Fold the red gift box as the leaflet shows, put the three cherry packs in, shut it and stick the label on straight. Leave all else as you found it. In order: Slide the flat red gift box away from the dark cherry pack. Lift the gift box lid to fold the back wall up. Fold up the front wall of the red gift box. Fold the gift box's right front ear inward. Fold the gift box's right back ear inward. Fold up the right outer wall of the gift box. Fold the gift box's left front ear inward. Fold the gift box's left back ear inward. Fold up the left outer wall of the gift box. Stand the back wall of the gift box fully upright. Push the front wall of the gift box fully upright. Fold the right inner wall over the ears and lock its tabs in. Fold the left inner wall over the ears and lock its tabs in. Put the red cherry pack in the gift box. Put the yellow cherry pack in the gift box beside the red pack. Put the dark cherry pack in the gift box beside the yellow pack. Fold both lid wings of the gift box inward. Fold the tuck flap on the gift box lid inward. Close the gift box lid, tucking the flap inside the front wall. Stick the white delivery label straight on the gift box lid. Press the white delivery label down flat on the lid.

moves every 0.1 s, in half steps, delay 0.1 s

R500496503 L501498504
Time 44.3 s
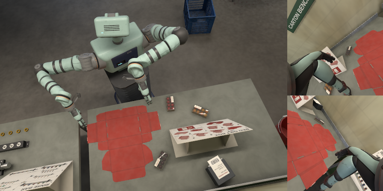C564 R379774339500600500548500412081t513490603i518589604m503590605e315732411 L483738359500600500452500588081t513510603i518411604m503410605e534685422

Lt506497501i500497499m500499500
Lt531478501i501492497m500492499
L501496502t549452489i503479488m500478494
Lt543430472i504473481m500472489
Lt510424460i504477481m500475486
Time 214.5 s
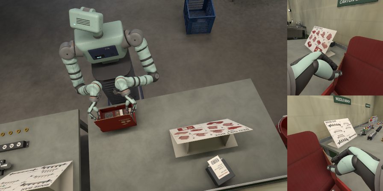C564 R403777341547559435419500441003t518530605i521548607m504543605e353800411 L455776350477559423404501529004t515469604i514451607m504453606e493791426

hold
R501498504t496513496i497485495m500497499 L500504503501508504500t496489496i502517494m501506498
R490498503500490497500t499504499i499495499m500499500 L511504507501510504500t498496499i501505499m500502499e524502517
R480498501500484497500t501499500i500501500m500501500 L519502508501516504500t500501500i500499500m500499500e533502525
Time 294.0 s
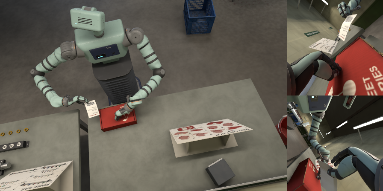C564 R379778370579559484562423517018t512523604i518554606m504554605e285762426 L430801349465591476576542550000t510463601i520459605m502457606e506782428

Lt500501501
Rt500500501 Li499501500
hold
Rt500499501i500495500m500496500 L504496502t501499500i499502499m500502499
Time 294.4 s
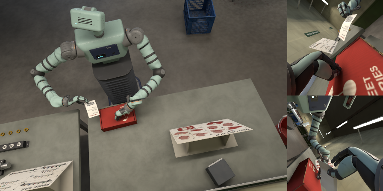C564 R379778370579559484562423517018t512523604i518554606m504554605e285762426 L430801349465591476576543550000t510463602i519460605m503457606e506782428

Ri500494500m500495500 L510480502t502490496i499508497m500506497
Rt501499500i500493500m500495500 L520464502t504480491i498513494m501509495
Ri500493500m500495500 L537456501t505479490i497513493m501509495
Ri500493500m500495500 L550458498m501509494
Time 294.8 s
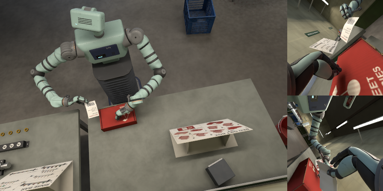C564 R379778370579559484562423517013t513522605i518547606m504548605e285762426 L434796348465591477576542550000t510460601i517464603m503458606e509779427

Rm500495500 L557460497e527480504
Rt500503500m500500499 L557464494i499511494m503509495
Rt500509498i499495498m500499498 L553468495t506482491
R508496501502502499500t501515496i499492497m500498498 L542474497t504486493i500508496m502507496
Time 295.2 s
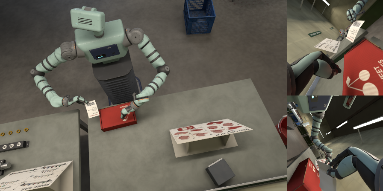C564 R379778370579559484562423517006t513525604i518541605m504545604e285762426 L446788347465591477576542550000t510459601i517464603m503457606e516774429

R527496496508506491500t502518494i499489495m500495498 L523484499t503494497i501503499m501505497
R548496492513510481500 Lt502502500i502498501m500503499
R564496489517516476500t501513495i499489495m500496498 Lt502504501i503497501m501502499
R571496488520520474500m500496498 Li501497501
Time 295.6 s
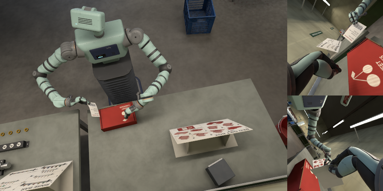C564 R387778368583553483555417508000t513531603i518538604m504542604e291771425 L449786347465591477576542550000t510460602i519463604m503457606e517773429

R564498489521520469500t502513495
R555502491521520469500t502514495i499488494m500495499 Lt500502500
R543506496521520469500
R534506498521520469500 Li501497501
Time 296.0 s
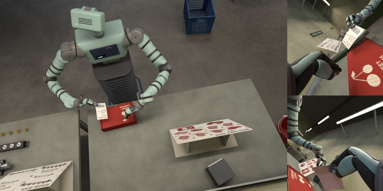C564 R401778365591534477531406484000t512530603i517537604m503541604e303788428 L449786347465591477576542550000t510462601i519462604m503457606e517773429

R530508496523520471500
R530510496523520471500
R529510497521522469500 Lm500501500
R527508498520520471500 Li502497501
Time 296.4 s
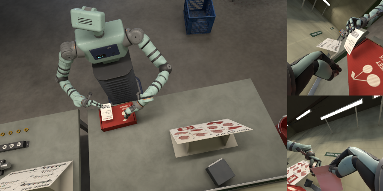C564 R408780363593518467505406465000t512530603i517537604m503541604e319802439 L449786347465591477576542550000t510462601i519462604m503457606e517773429

R526506500517516476500
R520504499513514481500
R513502500510510487500
R508502501506506492500
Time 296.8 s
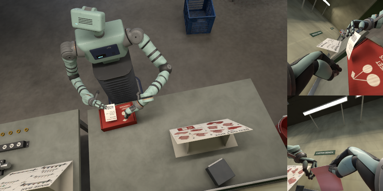C564 R412781363591508459488411456000t512530603i517537604m503541604e333808448 L449786347465591477576542550000t510462601i520463604m503457606e517773429

hold
R500498503502500499500
R498496501
Ri499490495m501496497 Lm500502499
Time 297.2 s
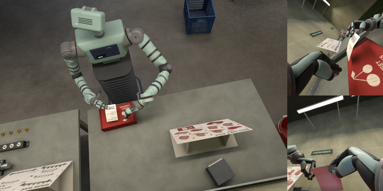C564 R413782362591507458485412454000t512530603i517537604m503541604e334808448 L449786347465591477576542550000t510462601i520463604m503457606e517773429

R500498500502500499500
R502506493511500491500
R503510485517500486500
R503510482519500482500
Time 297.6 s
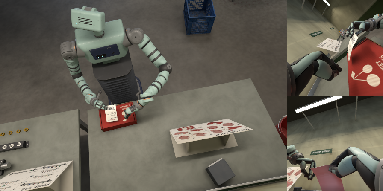C564 R413783361591505459482416449000t512531603i516538604m503541603e337809449 L449786347465591477576542550000t510462601i520462604m502458606e517773429

R503512485519500485500
R501516492515500493500 Li501497501
R499518498510500500500 Lm501502499
R498520510511500504500
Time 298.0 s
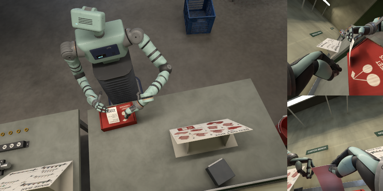C564 R414787358591503459475425439000t512531603i516538604m503540603e340810449 L449786347465591477576542550000t510462601i520462604m503458606e517773429

R496522517514502504500
R495524519515502503500
R496524517517500504500
R496526514519498505500
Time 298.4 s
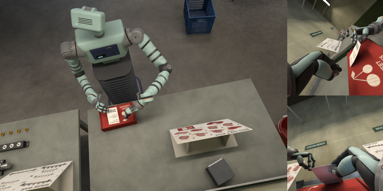C564 R413792361591509459476431432000t512531603i516538604m503541603e338809454 L449786347465591477576542550000t510462601i520462604m503458606e517773429

R498524510519500505500
R498522507517500504500
R499520506514500504500
R498514504511500504500
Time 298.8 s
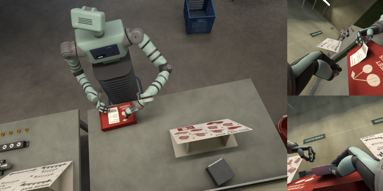C564 R413798363590518461479440423000t512531603i516538604m503541604e336808456 L449786347465591477576542550000t510462601i520462604m503458606e517773429

R498510504508500504500
hold
Rm501493496
R499502498
